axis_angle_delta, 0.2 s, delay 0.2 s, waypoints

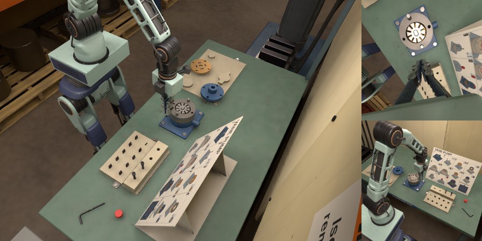R 445 -43 140, 1 0 -100, 98 -17 1, 3. Base. Camera 809 -616 924, -29 55 -78, 86 51 4

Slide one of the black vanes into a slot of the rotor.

position: 2.1 8.2 2.0; rotation: 0.12 0.02 -0.99 4.0; gripper: 0.0
base: -0.1 0.0 0.0
